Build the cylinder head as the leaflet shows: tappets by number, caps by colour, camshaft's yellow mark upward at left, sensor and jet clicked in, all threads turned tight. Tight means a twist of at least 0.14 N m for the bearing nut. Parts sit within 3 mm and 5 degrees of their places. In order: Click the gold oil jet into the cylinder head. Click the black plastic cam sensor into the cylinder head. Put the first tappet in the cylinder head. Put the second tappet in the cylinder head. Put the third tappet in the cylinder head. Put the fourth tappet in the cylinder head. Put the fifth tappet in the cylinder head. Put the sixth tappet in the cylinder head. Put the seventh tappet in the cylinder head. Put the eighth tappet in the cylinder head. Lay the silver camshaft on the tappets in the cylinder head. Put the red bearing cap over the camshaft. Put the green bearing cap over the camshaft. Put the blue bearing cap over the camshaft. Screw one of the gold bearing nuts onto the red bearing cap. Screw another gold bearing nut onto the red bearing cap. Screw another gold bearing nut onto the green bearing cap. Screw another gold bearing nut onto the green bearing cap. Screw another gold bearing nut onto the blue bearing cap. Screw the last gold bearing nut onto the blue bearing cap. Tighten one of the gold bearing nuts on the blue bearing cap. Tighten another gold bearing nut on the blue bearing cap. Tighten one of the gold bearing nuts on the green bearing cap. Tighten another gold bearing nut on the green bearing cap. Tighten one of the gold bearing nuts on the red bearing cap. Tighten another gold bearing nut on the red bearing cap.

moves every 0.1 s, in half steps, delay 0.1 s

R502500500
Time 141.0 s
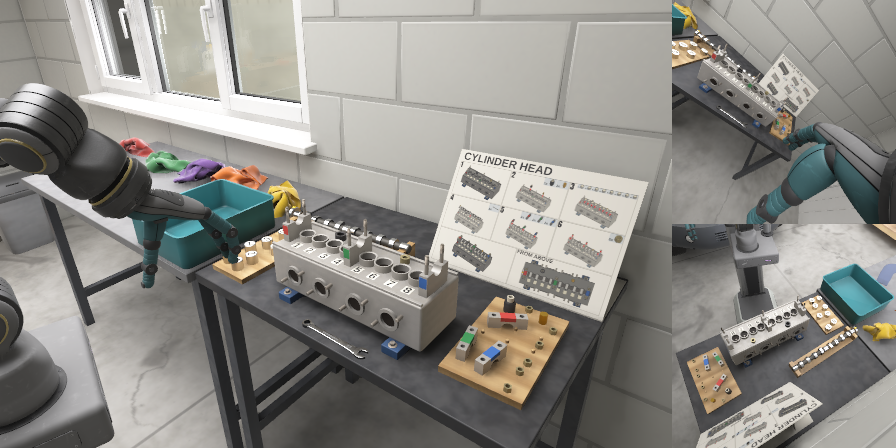C526 R453572376500600500583500555081t513490603i520589604m505590605e357535373

hold
Ri501500500
Rm501500500
Ri502500500m502500500
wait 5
B503499501
B510495505
B521490511
B533486517
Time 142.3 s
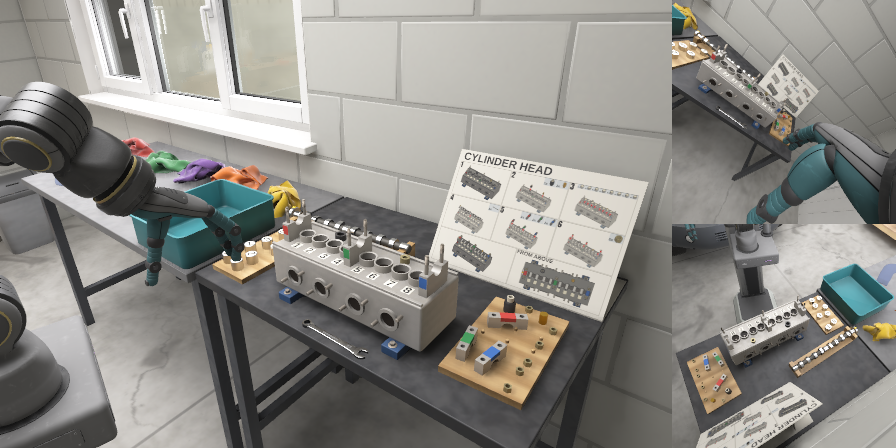C526 R457572378501600500583500556081t513490603i520589604m505590605e361535374

B543482522
B550479526
B557476529
B562474532
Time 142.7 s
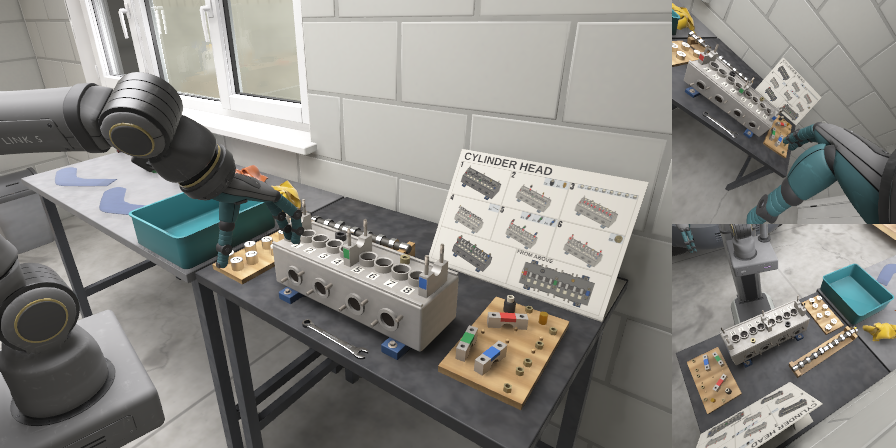C526 R478572389500600500579500562081t513490603i520589604m505590605e383535379

B565473533
B565473533
B563473532
B560475531
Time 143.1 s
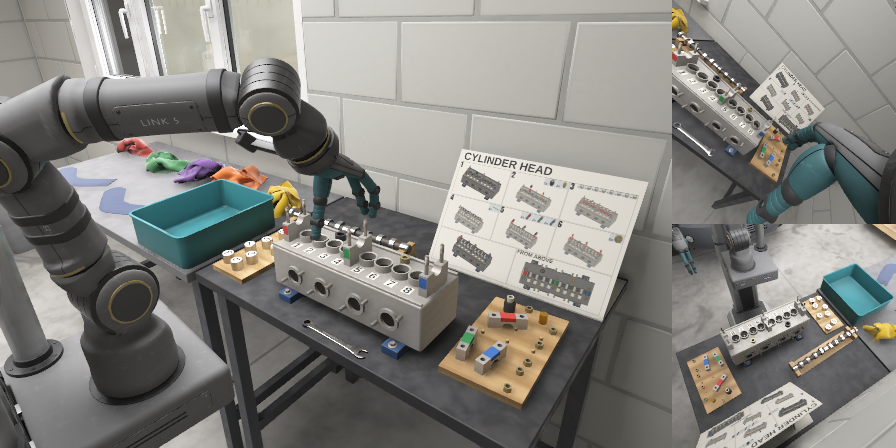C526 R506572407500600500572500569081t513490603i520589604m505590605e411535387

B555477529
B548480525
B539483520
B529487515
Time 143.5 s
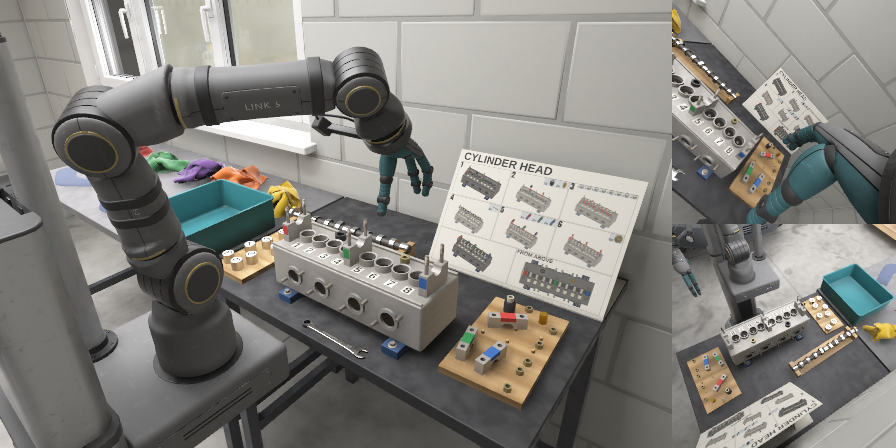C526 R525572422500600500567500574081t513490603i520589604m505590605e432535395

B518492509
hold
R496498500
hold
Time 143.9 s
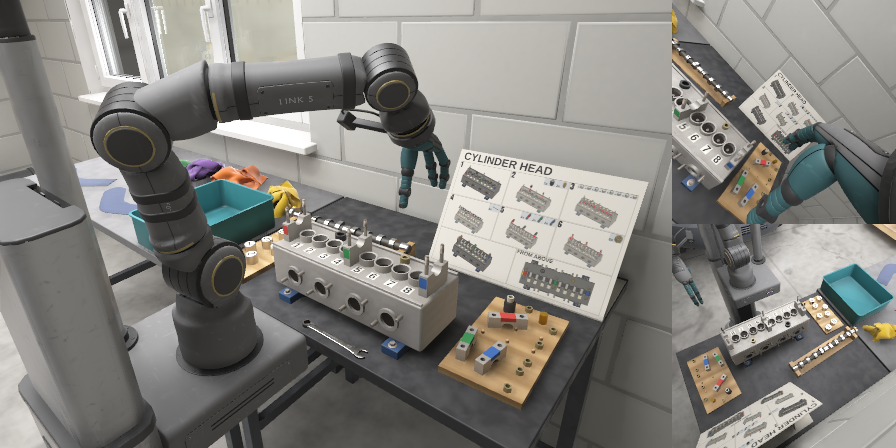C526 R529572426500600500566500575081t513490603i520589604m505590605e437535397

hold
hold
R504514502t500503501i500494501m500497500
R510530505500502500500t500508501i500489501m500491500
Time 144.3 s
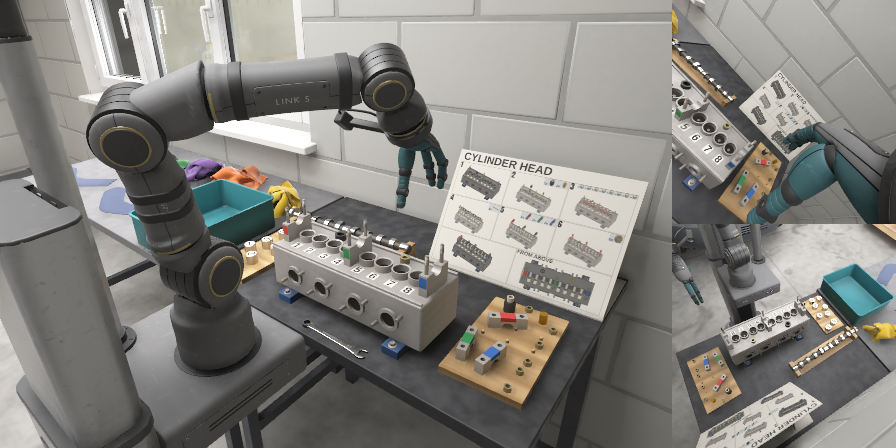C526 R529572425500600500566500575081t513490603i520587605m505589605e437535397

R533552514500506500500t500511501i500486501m500488500
R558566524500510500500t500512500i500488500m500488500
R579578532500512500500t500511500i500489500m500488500
R587582536500512500500t500511500i500490500m500488500
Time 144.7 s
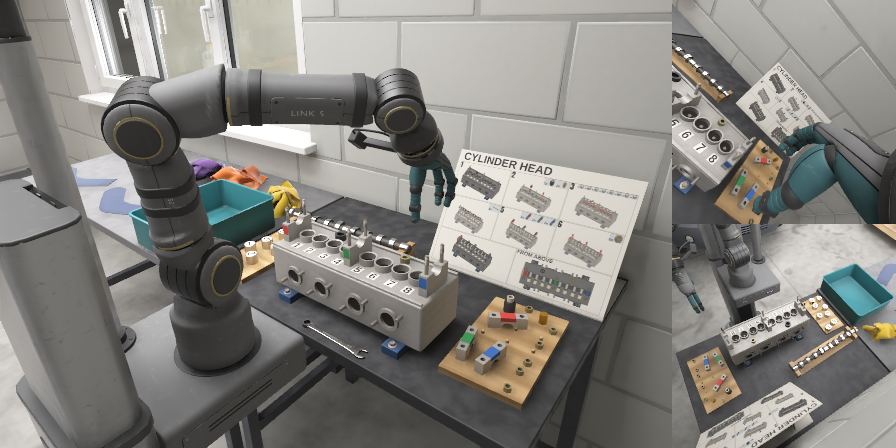C526 R535582428500600500569500573060t513502605i520573606m505576605e440534401

R593580537498514500500t500512500i500496500m500488500e595504670
R597578537498516498500t500505500i500495500m500495500e601528667
R599584535500516498500t500504500i500496500m500495500e604546629
R597588535502514498500t500503500e599556587
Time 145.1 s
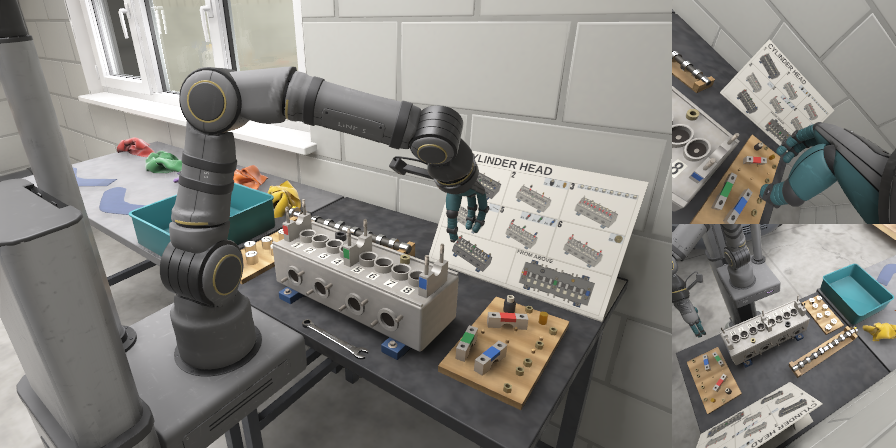C526 R552596435499600499575501566040t513513605i520565606m505565605e457534427

R595588533500514498500t501511499i500495499m500494499e593560563
R593586537500514498500t500501500i500499500m500499500e588566548
R593586537500514498500t499500500m500501500e583572538
R595586537502514498500t499497500
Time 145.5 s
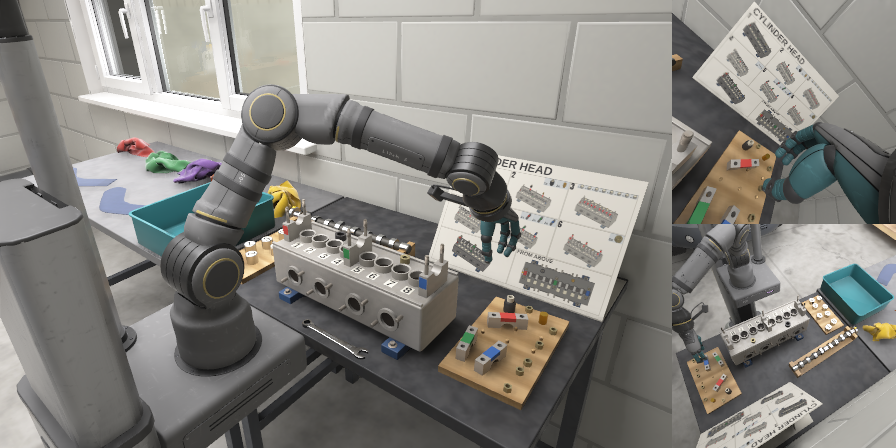C526 R571614442499600499581501559032t513517604i520561605m505561605e478548442

R595586537502514498500t500499500i500501500
R595584537502514498500
R593584537500512498500
R591584535500512500500
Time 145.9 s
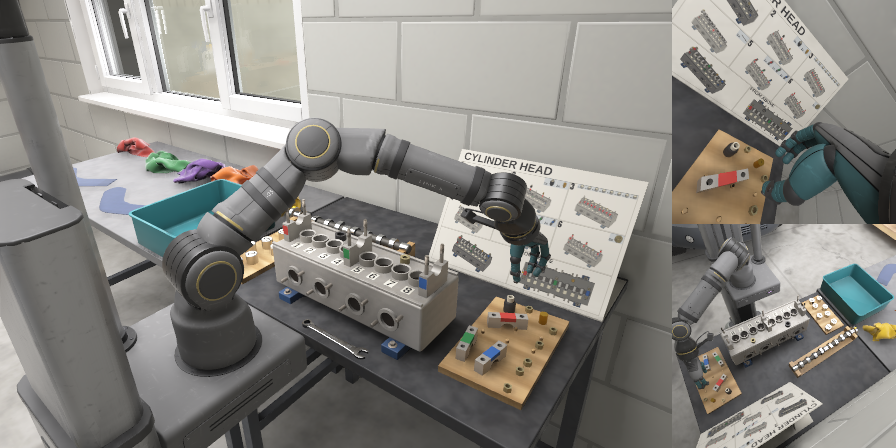C526 R586627448500600499585501553034t513516604i520562606m505563605e488560445

R572580531
R550572522
R525554512502502498500
R510538505
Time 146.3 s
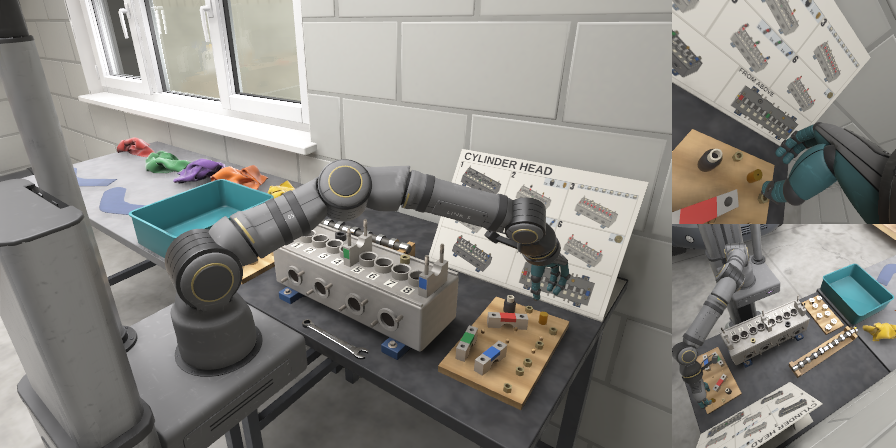C526 R597641453499600499587502549034t513516604i520562605m505563605e499577442

R504522500
R502512500
hold
hold
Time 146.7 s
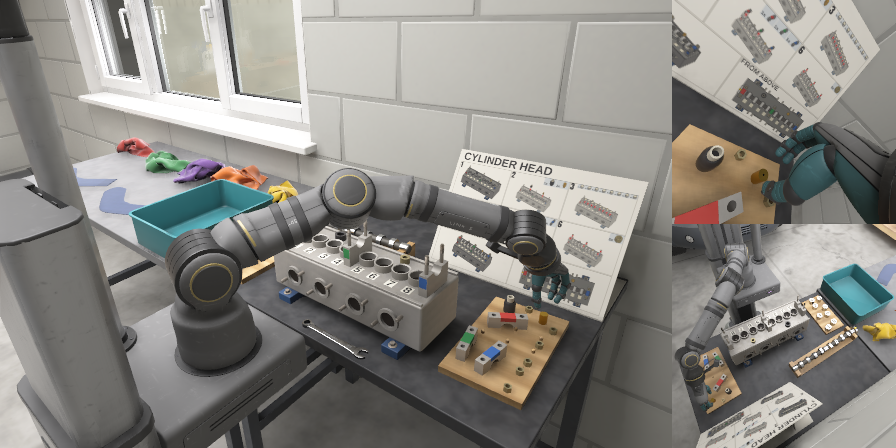C526 R598645453500600499587501549034t513516604i520562605m505563605e501581442

hold
R500514500t500505500i500495500m500495500
R500530500
R500542500t500505500i500494500m500495500
R500542500t500504500i500494500m500495500
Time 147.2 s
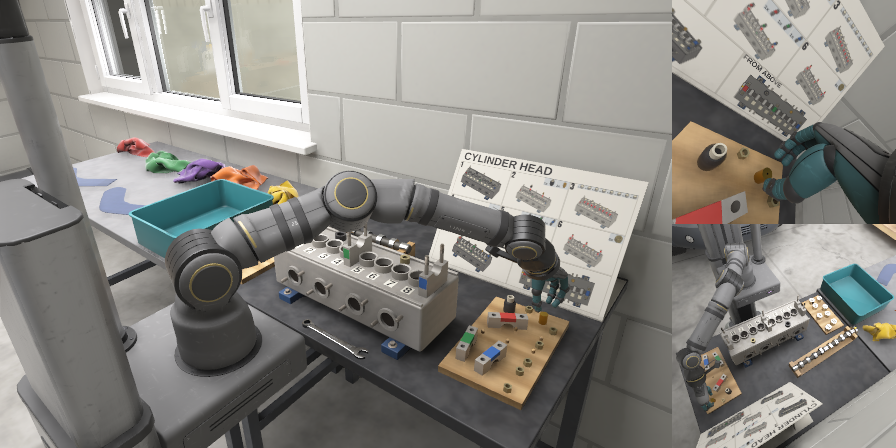C526 R598649453500600500587501549026t513520604i520558606m505558605e501582441

R500534500t500504500i500494500m500495500
R500526500t500504500i500494500m500495500
Rt500504500i500494500m500495500
R500504500t500504500i500494500m500495500
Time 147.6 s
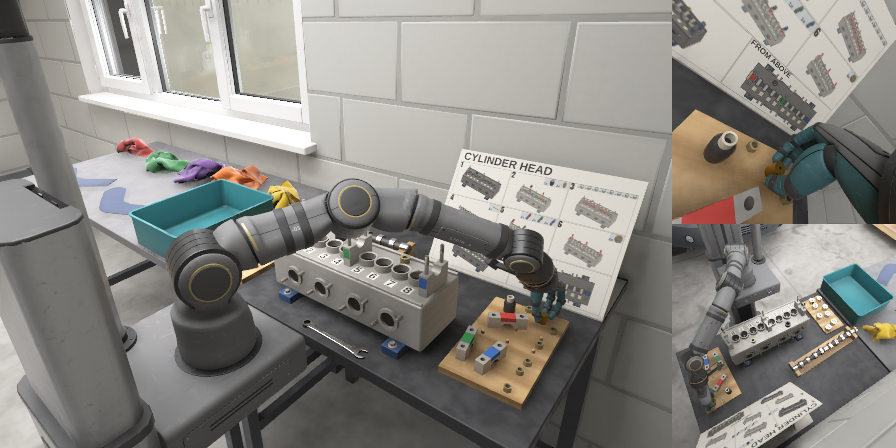C526 R598655453499600500587501549015t513525605i520551606m505553605e502585441

Rt500504500i500494500m500495500
Rt499500500i500498500m500495500
Rt500503499i499497499m500499499
R500500500500498500500t501509497i499495498m500497498
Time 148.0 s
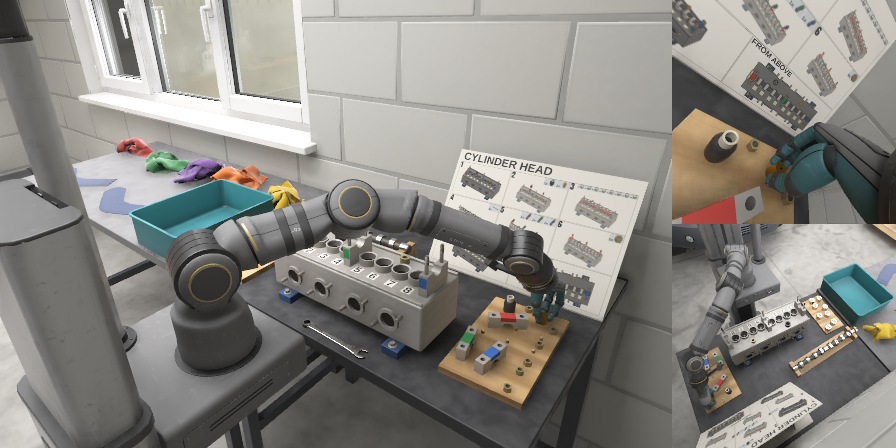C526 R599655453500600500587501549010t513526605i520548606m505548606e502586441

Rt501514496i499493497m500496497
R500496500
R500484500i498493497m500494497e496496506
R498466500t502512496e493484509
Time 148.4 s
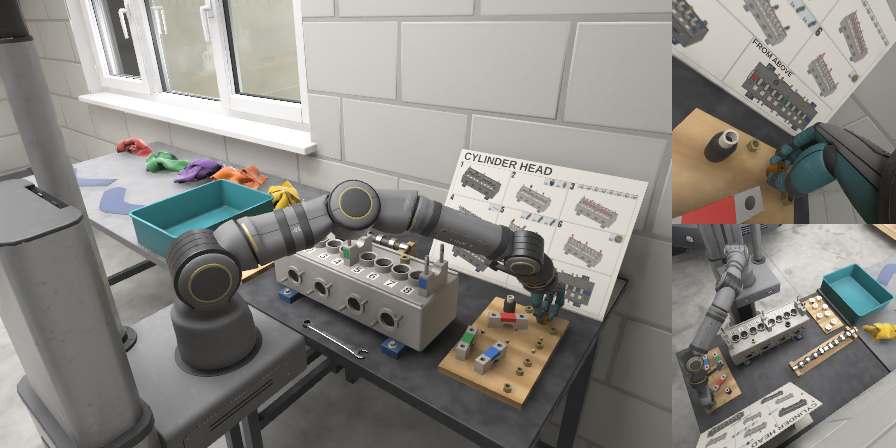C526 R599654453500600500587501549007t512528604i521546605m506549605e502586441

R490438503e485462515
R480414505e473440520
R453404513500498500500e454414533
R427408521500496500500e435400539
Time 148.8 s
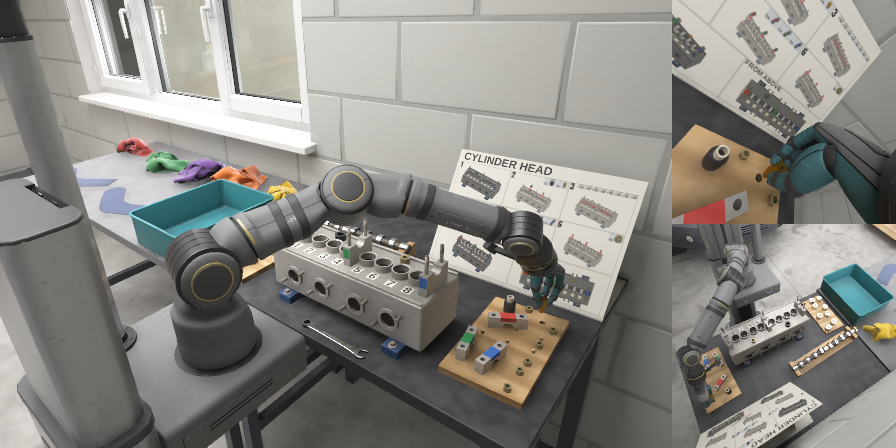C526 R596643453500600500587500549008t513528604i520547605m506549605e500580443

R402424527500494500500t502513496i498492497m499493497e419392538
R390440530500492500500e408398531
R384448533500490502500
R382452533500490502500
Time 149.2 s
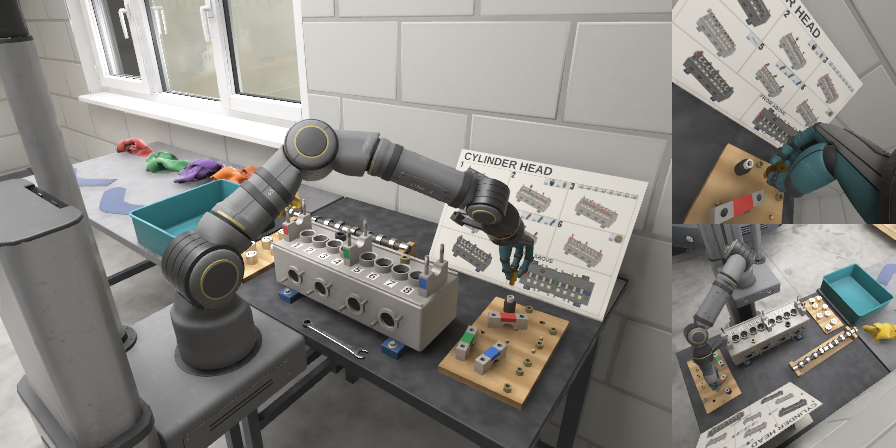C526 R579630458501600500585499553007t513528604i520547605m505548605e486561450

R382450533500490502500
R382452533498492502500
R382450533498492502500
R384452533498492502500e398440451
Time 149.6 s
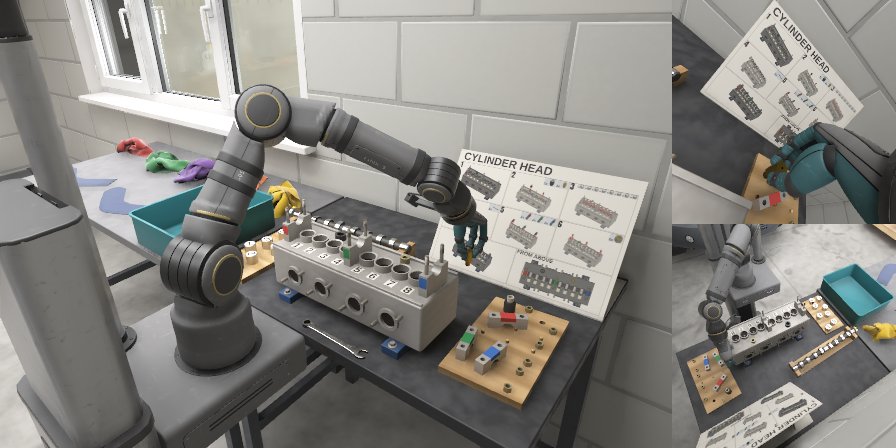C526 R558621464501600500582499557007t513528604i520547605m505548605e468546448

R388452530500490502500e405446435
R394456530500490502500e423452405
R410478525e450464397
R429506521500496500500
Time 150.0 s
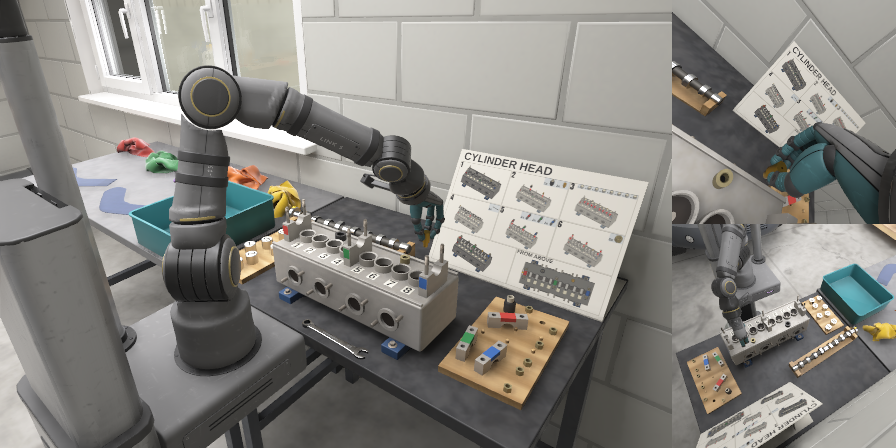C526 R538613470500600500579500562007t513528604i520547605m505548605e451535436

R455526513
R477530508500498502500e507498481
R494524502e508500501
R500516500e507502508
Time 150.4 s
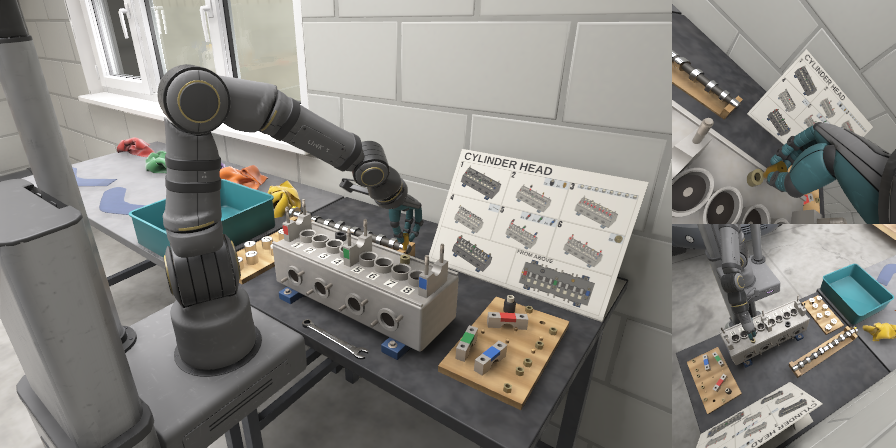C526 R530617472500600500578500563007t513528604i520547605m505548605e448532425

hold
R500504502
hold
hold
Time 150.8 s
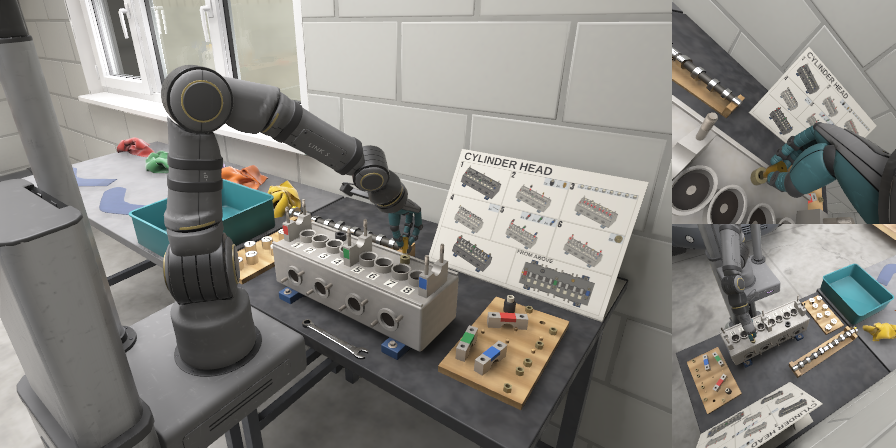C526 R529619472500600500578500563007t513528604i520547605m505548605e449533426

hold
hold
Rt503514495
R502502500
R504506502498500498500
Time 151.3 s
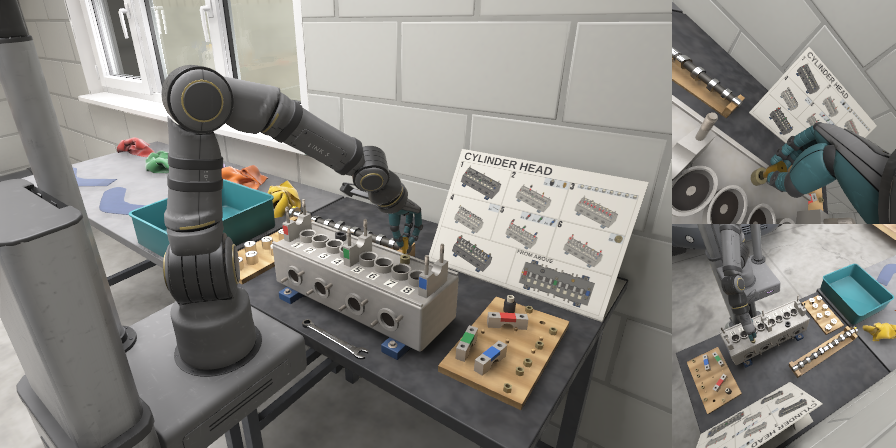C526 R530619472500600500578500563007t513528604i520547605m505548605e449533426

R504508502
R502508502
R502506500
R502506500
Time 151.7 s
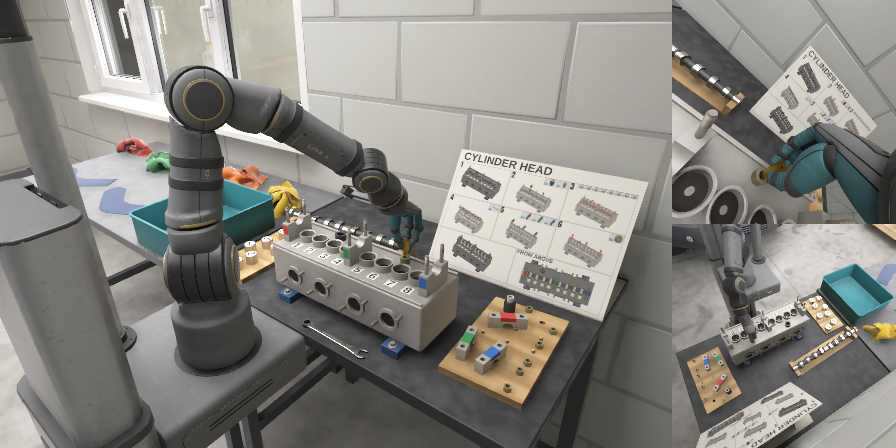C526 R530620472500600499578500563007t514528604i520547606m505548605e449533428

R500506502
R500508500
R500508500
R502510500
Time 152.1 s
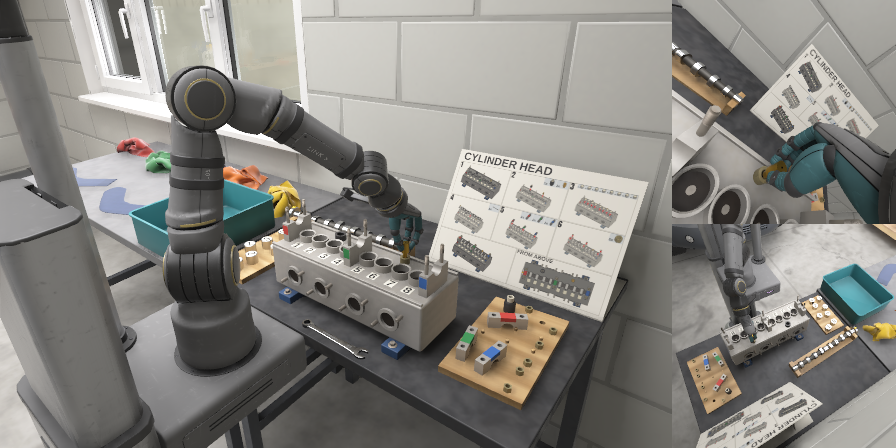C526 R530622472501600499578500563007t514528604i520547606m505548605e450533429

R502510500
R500512500
R500508500t501513496
hold
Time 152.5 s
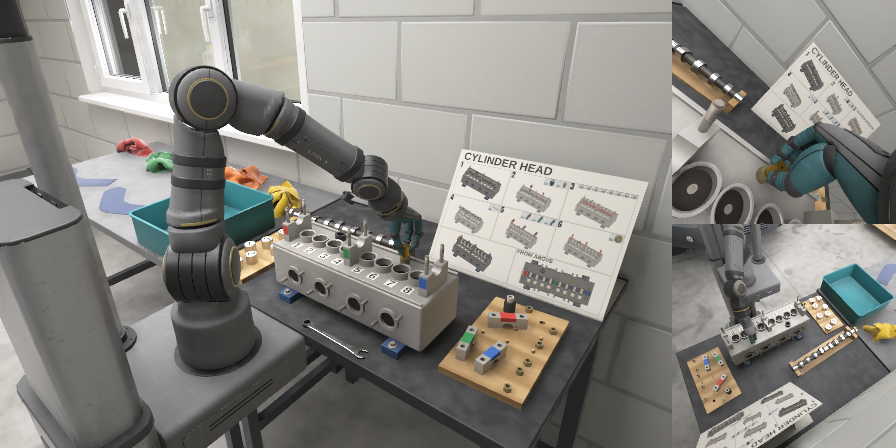C526 R530623472501600499578500563007t514528604i520547606m505548605e450533431

hold
R502500500
hold
hold
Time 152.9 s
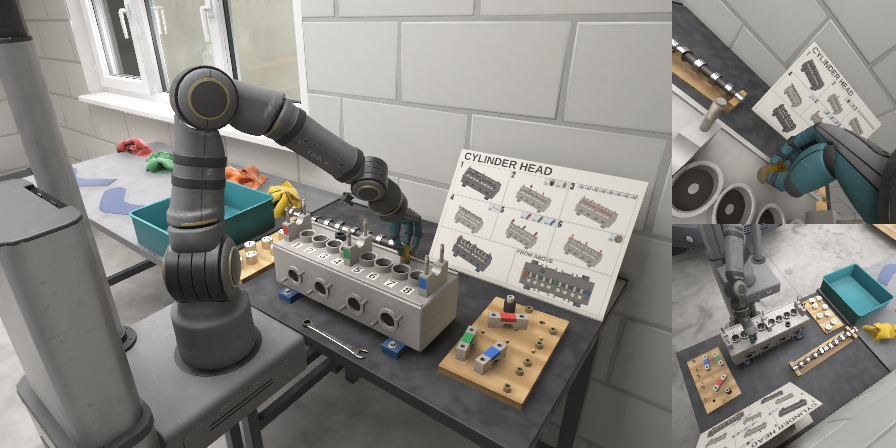C526 R530624472500600499578500563007t513528604i520547606m505548605e450534431

Rt502515495i498491497
R502504500t504529486i496484493m499486493
R502510500t507542472i494476487m498479487
R502514500t508545465i493473484m499476484
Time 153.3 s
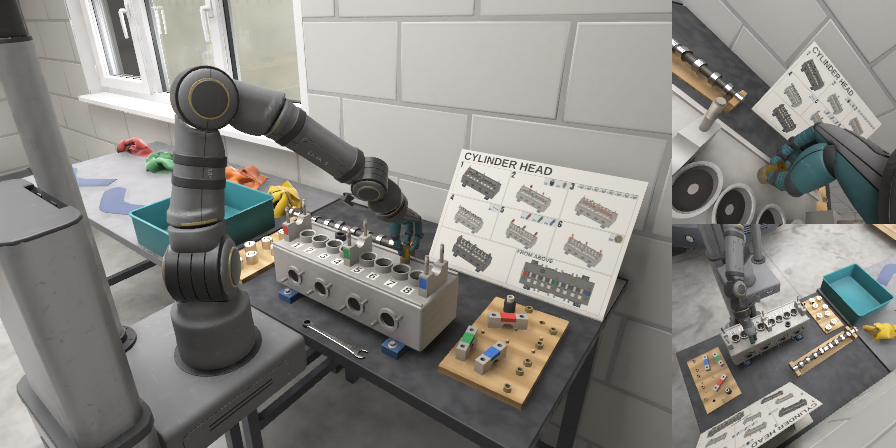C526 R530624472501600499578500563005t514529604i520546606m504547605e450534431

R502516498t508545465i493472483
R500518500
R500518500t507544466m499477484
Ri492473484
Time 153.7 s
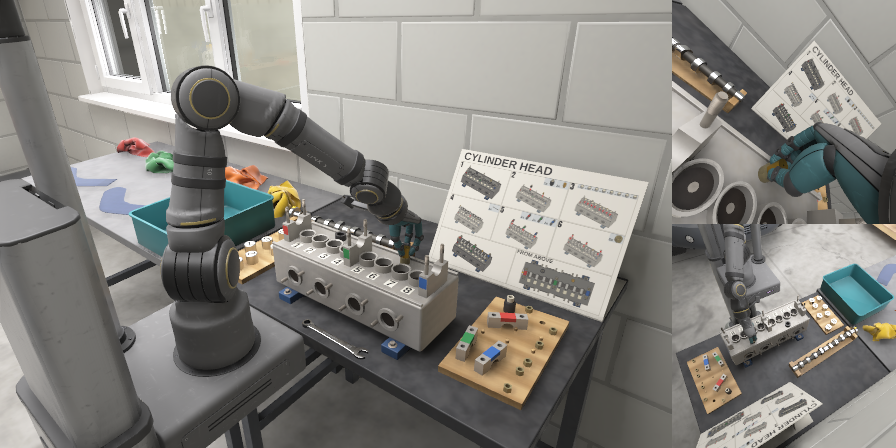C526 R530625472501600500578499563004t515531603i521547606m504547604e451534432

R500518502
hold
hold
hold
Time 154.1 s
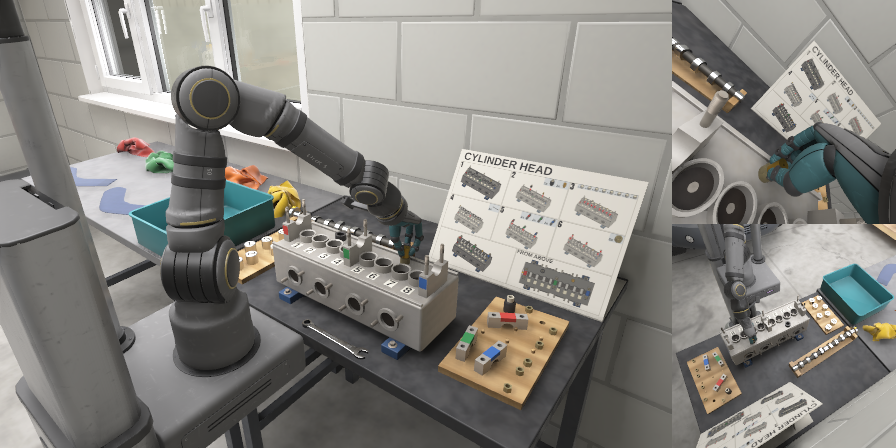C526 R530625472501600500578499563004t516531603i521547606m504546604e451534432

hold
R500520502
R500522502
R500524502
